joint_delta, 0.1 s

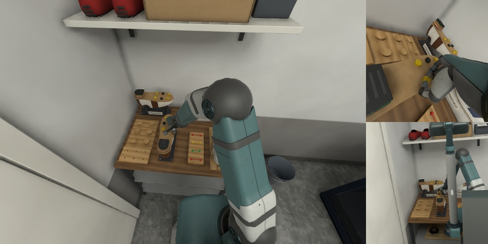R joints -31 32 116 -5 0, 519 292 127, 0 0 -100, 86 51 0, 7, tips 17 31 107, 18 62 108, 6 45 69. Torso joints 652. Base. Head 5 50. Camera 17 179 813, 64 6 -77, 9 -100 0

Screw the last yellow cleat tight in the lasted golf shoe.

R501501499501500505t499497500i502504500m500500500 B500500500 E500500
